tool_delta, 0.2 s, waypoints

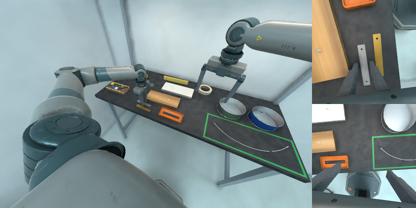R 274 349 394, 0 100 0, 79 0 -61, 128. L -93 581 561, 0 100 0, -47 0 -88, 31. Camera 1453, 0 73 68, 100 0 0

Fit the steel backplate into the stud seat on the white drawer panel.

R500500500500500500500 L500501500500500500469
